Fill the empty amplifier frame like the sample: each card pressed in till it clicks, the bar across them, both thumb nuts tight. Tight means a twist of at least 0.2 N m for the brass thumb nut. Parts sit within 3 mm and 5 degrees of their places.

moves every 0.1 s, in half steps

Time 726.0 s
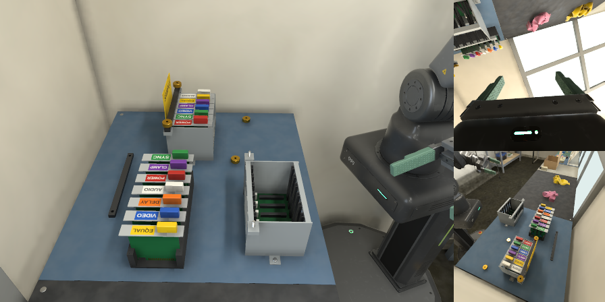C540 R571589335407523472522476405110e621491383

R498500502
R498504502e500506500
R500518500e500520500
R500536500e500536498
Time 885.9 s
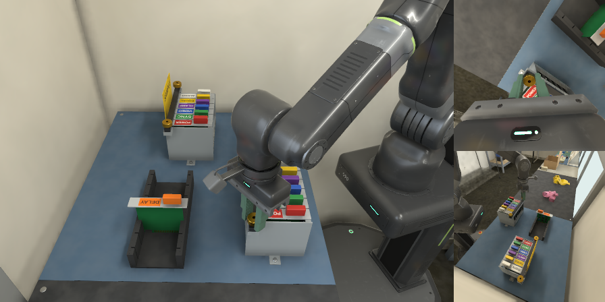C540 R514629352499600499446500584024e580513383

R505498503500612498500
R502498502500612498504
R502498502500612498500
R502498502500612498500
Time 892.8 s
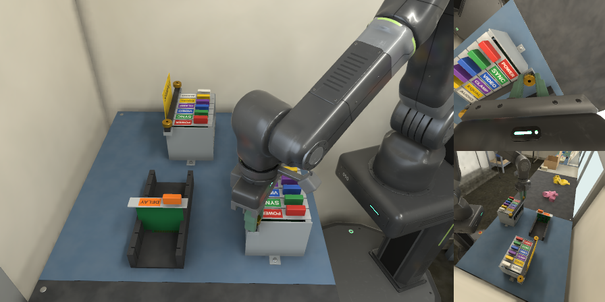C540 R514629352500600500445500417023e580513383

R502500502500612500500
R502498502500612498500
R502498502498612498500
R503498504500612500500
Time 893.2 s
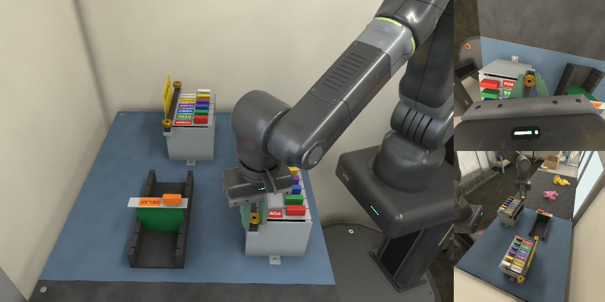C540 R514629351500600500403500475023e580513383

R503498504500612500500
R503498504500614500500
R505498503500614498500
R505498503500612498500
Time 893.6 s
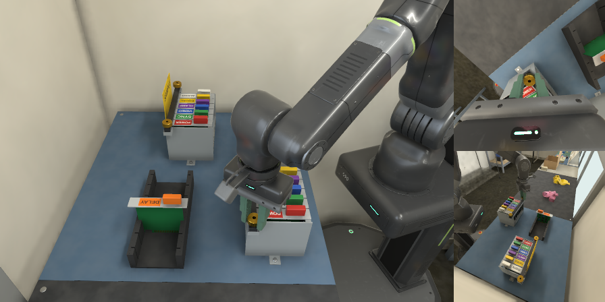C540 R514629351500600500423500563023e580513383

R505498503500612498500
R505498503500612498500
R505498503500612498500
R504498501500612498500
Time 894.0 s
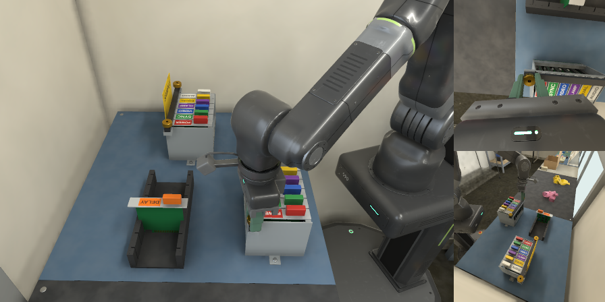C540 R514629352500600500495500600023e580513383

R504498501498612498500
R504498501498612498500
R504498501498612498500
R504498501500614498500
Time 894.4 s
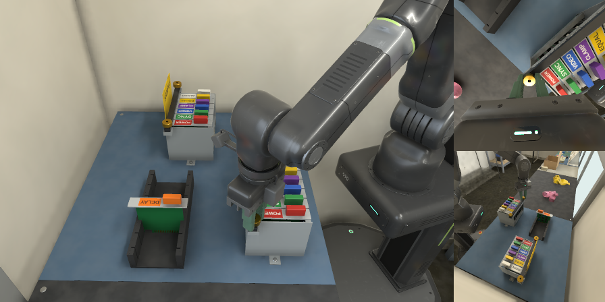C540 R514629352500600500570500571023e580513383

R504498501500614498500
R504498501498612498500
R504498501498612498500
R504498501500612500500
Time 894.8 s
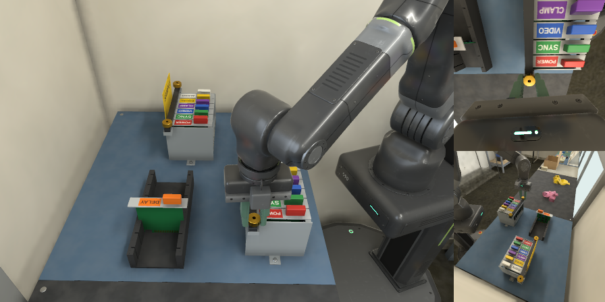C540 R514629352500600500600500496023e580513383

R504498501500610500500
R504498501500594498500
R504498501500572498510
R502498502500540500507
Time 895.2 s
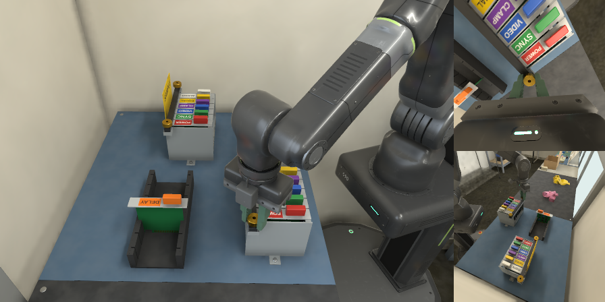C540 R514629352500600500581500441023e580513383

R502498502500514500500
hold
hold
R502498500
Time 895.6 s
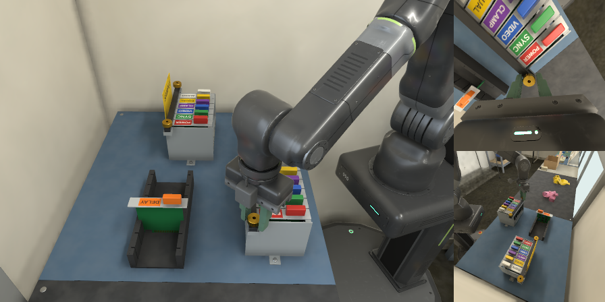C540 R514629352500600500577500436030e580513383

hold
hold
hold
R500498502500474500500
R500498502500446500500
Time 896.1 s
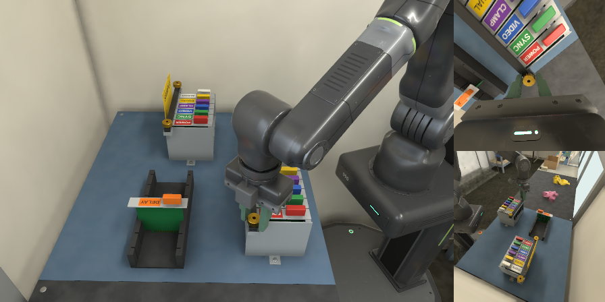C540 R514629352500600500581500442030e580513383

R502498502500420500500
R502498502500404500500
R502498502500396500500
R500498502498396500500
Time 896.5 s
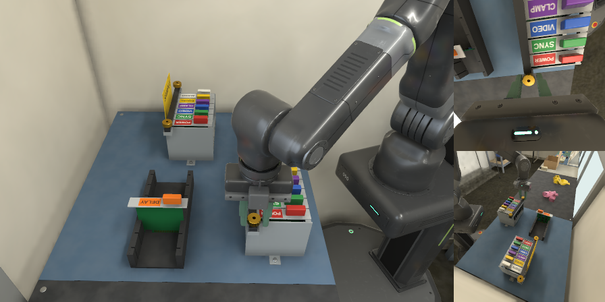C540 R514629352500600500600500505030e580513383

R500500502498396500500
R502500502500394500500
R502498502500394502500
R502498500500394502500
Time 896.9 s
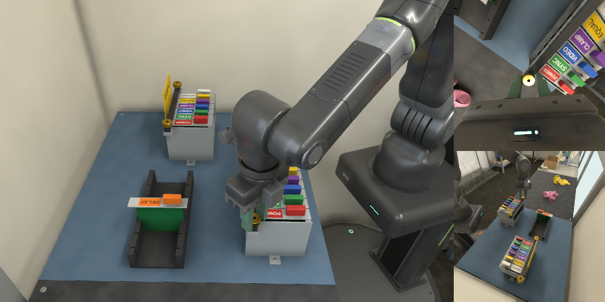C540 R514629352500600500574500567030e580513383

R502498502500394500500
R500498502500396500500
R500498502500396500500
R502498502500394500500
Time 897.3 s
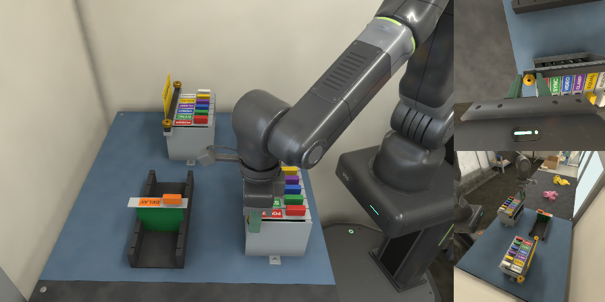C540 R514629352500600499506501600030e580513383

R502500502500394500500
R502500502500396502500
R500498502500396502500
R502498500500394500500
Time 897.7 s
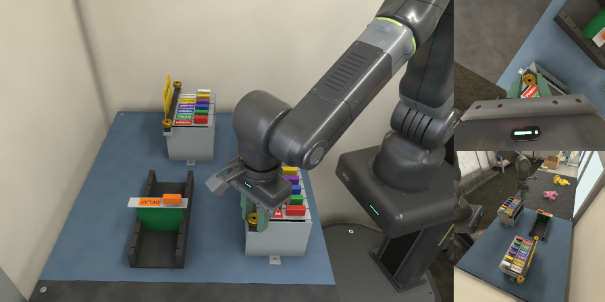C540 R514629352500600500427500568030e580513383

R500498502500394500500
R502500502500394500500
R502498502500394500500
R502498502500396500500
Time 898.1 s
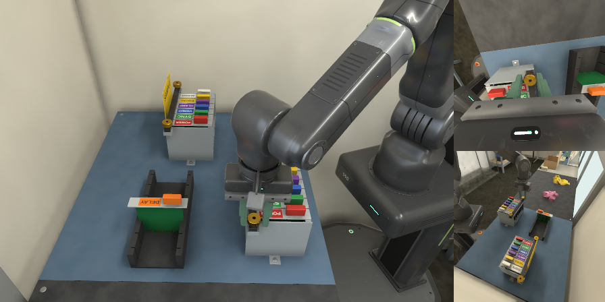C540 R514629352500600500400500496030e580513383

R500498502498396502500
R500498502498398502500
R502498502500418500500
R502500500500444500500
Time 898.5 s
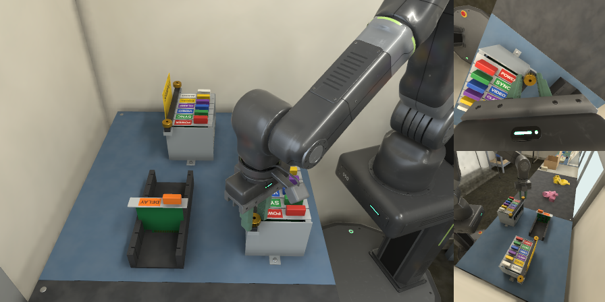C540 R514629352500600500427500432030e580513383

R502500500500470500500
hold
R500498502
R500498502500500500485
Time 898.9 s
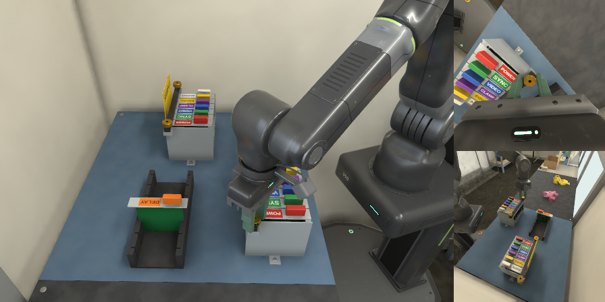C540 R514629352500600500436500423030e580513383

hold
R502500502
hold
hold
hold
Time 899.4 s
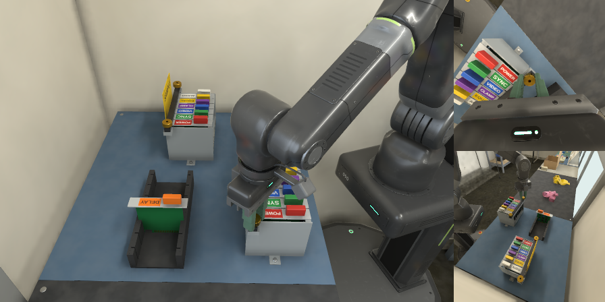C540 R514629352500600500437500423022e580513383

R502500502500528500490
R502500502500556500500
R502500502500580500500
R503500504500596500500
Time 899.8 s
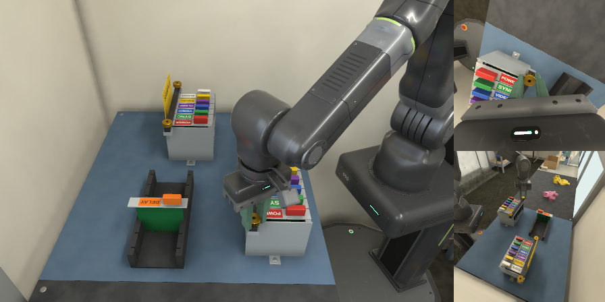C540 R514629351500600500409500458022e580513383

R503500504500604500500
R503500504500604500500
R503500504500604500500
R505500503500606500500
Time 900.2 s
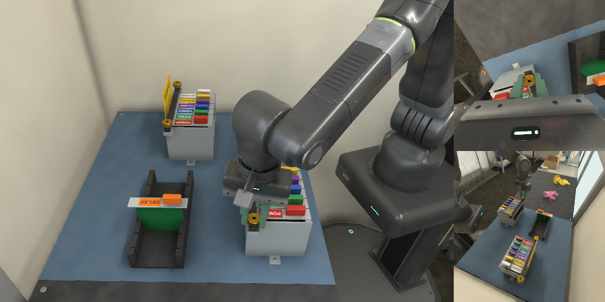C540 R514629351500600500406500534022e580513383

R505500503500606498500
R505500503500606498500
R505500503500606498500
R505500503500606498500
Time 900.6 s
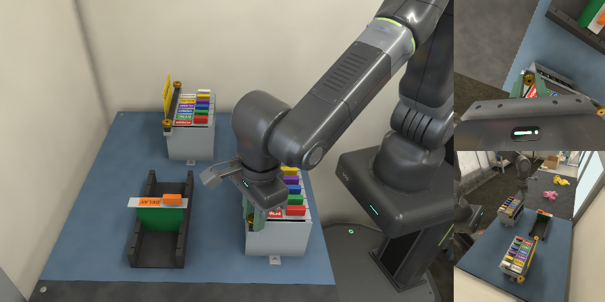C540 R514629352499600500458500591022e580513383

R505500503500604498500
R504500501500604498500
R504500501498606498500
R504500501498602498500
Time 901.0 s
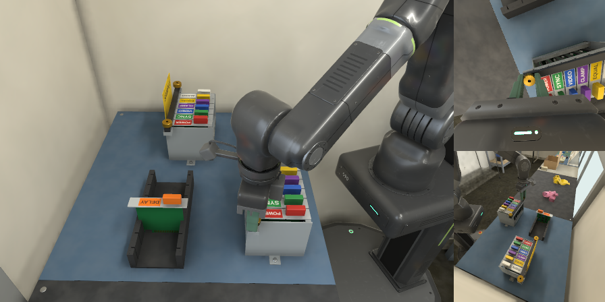C540 R514629352499600500524500597022e580513383

R504500501498578498500
R504500501498552498500
R504500501498548498500
R504500501498554498500
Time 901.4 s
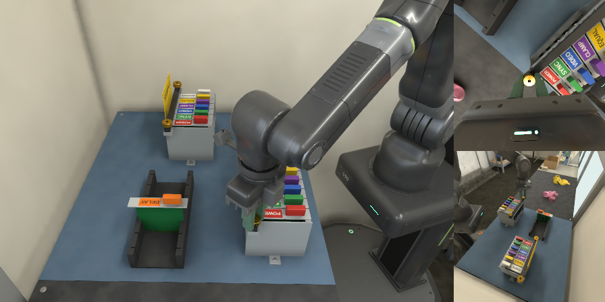C540 R514629352500600500566500575022e580513383

R504500501500558500500
R504500501500560500500
R504500501500560498500
R504500501498560498500
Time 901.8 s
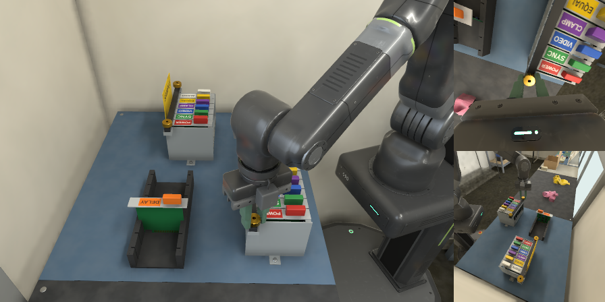C540 R514629352500600500594500535022e580513383

R504500501498560500500
R504500501500560500500
R504500501500552500500
R504500501500542498500
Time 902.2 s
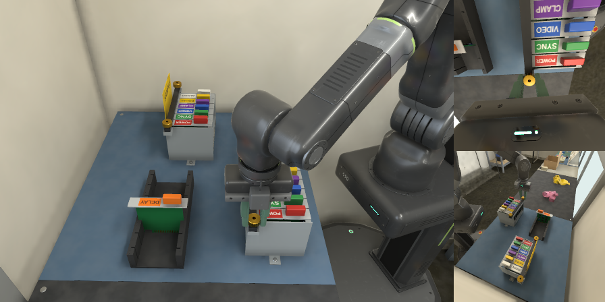C540 R514629352500600500600500498023e580513383

R504500501500526498500
hold
hold
R502498502500500500500
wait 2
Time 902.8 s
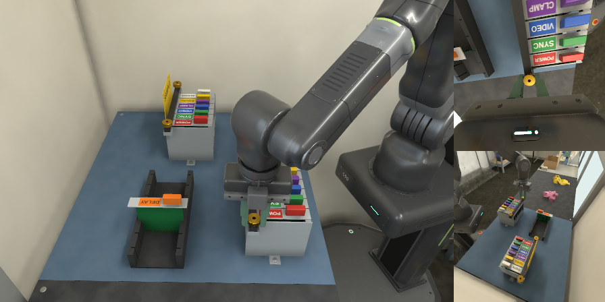C540 R514629352500600500600500492023e580513383

hold
R502498502500500500510
R502498502500502500500
R502498502500504500500
hold
R502498502
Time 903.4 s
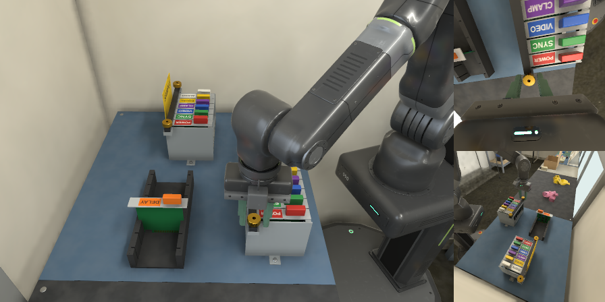C540 R514629352500600500600500491033e580513383

R502500502500502500500
hold
hold
hold
R500478502
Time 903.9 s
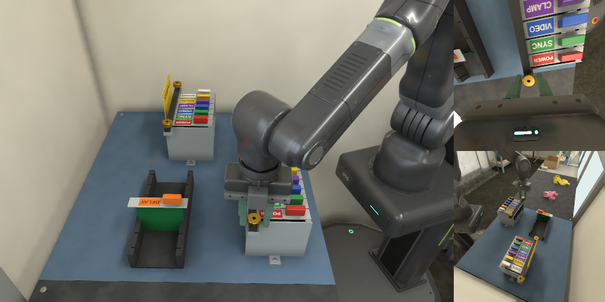C540 R514629352500600500599500490033e580513383

R502454502498498500527
R509428506497494507500
R516416511495488513500
R521424514492480520500
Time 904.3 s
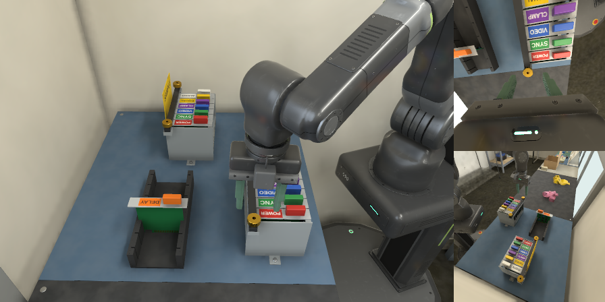C540 R516616353495600497600505494060e589508390

R524442518491476524500
R528452517491474524500
R527454515491474524500
R521464512492480520500
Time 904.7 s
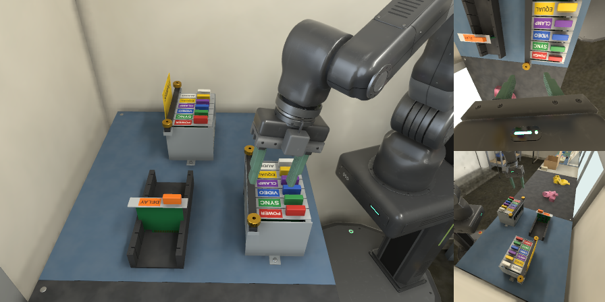C540 R520605355481598489597520510060e605503402

R516476509495486513500
R507488505497494507500
R502496502498498502500
hold
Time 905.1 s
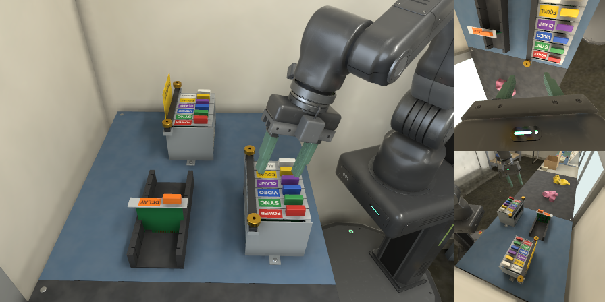C540 R523601357473595484594529517060e610502406

hold
hold
hold
hold
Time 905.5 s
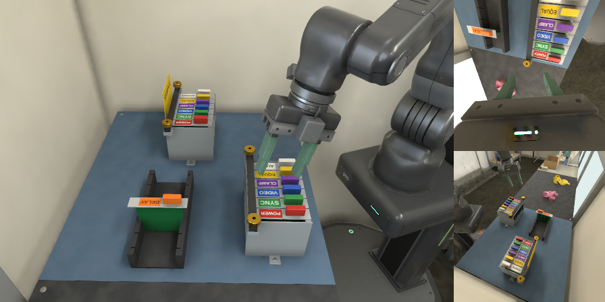C540 R523601357473595484594529518060e610502406

R500500500
hold
R500498500
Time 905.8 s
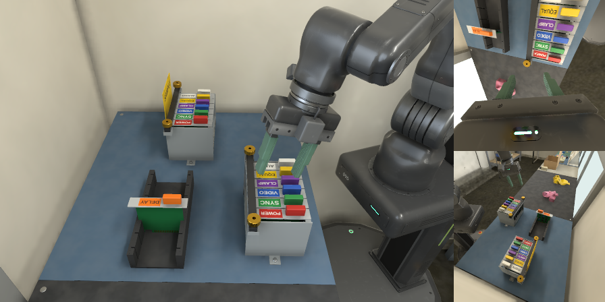C540 R523601357473595484594529517060e610502406

R500498500
hold
hold
hold
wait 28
done
